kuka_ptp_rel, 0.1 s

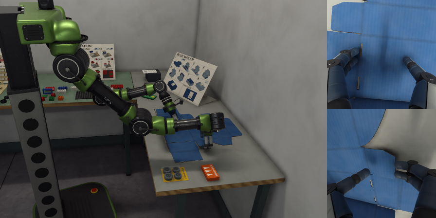R joints 22 40 57 55 -100 91, 679 -326 823, 7 25 -97, -24 -94 -25, 47, tips 0 -32 130, 12 33 131, -12 33 131. L joints -24 26 80 34 -77 93, 647 -87 821, 42 -7 -90, -23 -97 -3, 99, tips 0 57 145, 12 -57 147, -12 -61 145. Torso joints 540. Base. Camera -27 -1274 1613, 39 80 -46, 91 -42 4

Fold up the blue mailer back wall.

R: PTP_REL {A1 -0.20, A2 -0.08, A3 0.92, A4 0.12, A5 -0.31, A6 0.82}
R: GRIP(31.7)
R: SET_index({index_x 0.0, index_y -1.1, index_z -0.1})
L: GRIP(98.2)
